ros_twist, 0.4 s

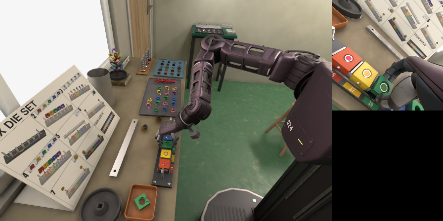R 475 -76 40, 0 0 -100, 100 0 0, 32, tips 13 17 104, 20 61 105, 6 61 105, -9 36 47, -18 35 42. Camera 444 370 568, 7 -77 -63, -99 -12 3

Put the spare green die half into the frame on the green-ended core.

twist: {linear: {x: 0.001, y: 0.001, z: -0.026}, angular: {x: 0.00, y: 0.00, z: 0.00}}
gripper: {position: 0.017}
thumb: {thumb_x: 0.000, thumb_y: 0.000, thumb_z: 0.000}
index: {index_x: 0.000, index_y: 0.000, index_z: 0.000}
middle: {middle_x: 0.000, middle_y: 0.000, middle_z: 0.000}
ring: {ring_x: 0.000, ring_y: 0.000, ring_z: 0.000}
little: {little_x: 0.000, little_y: 0.000, little_z: 0.000}
